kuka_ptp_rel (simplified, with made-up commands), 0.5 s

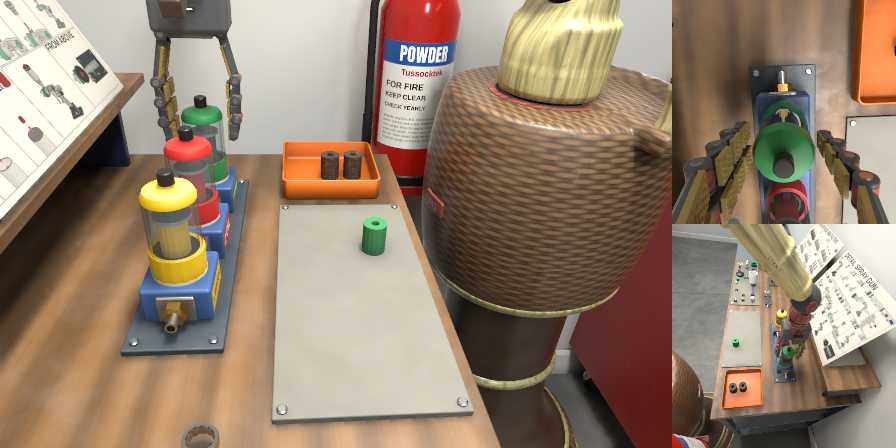R joints 0 11 33 95 0 41 101, 570 2 989, 0 0 -100, -98 19 0, 67. Torso joints 267. Camera 580 672 1242, -25 -81 -53, -96 27 3

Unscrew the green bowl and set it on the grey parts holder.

PTP_REL {A1 -0.04, A2 0.33, A3 0.12, A4 -0.17, A5 -0.09, A6 -0.15, A7 0.11}
GRIP(41.0)
